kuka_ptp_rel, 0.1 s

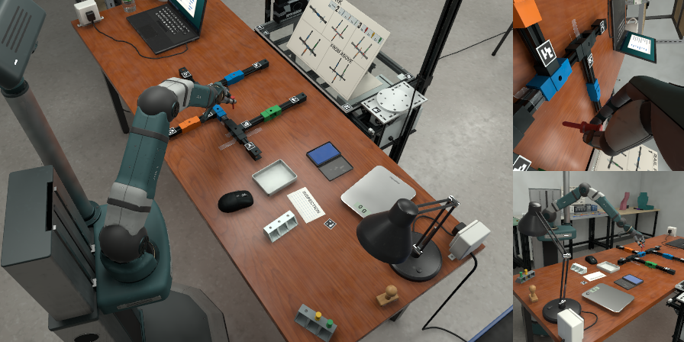R joints -58 48 86 -9 -58, 464 611 109, 68 13 -72, -19 98 0, 0, tips 16 36 124, 16 58 125, 7 45 63. Torso joints 548. Base. Camera 237 -612 1277, 16 59 -79, 97 -25 0

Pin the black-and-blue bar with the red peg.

PTP_REL {A1 -1.73, A2 2.43, A3 -4.65, A4 2.08, A5 0.08}
GRIP(0.6)
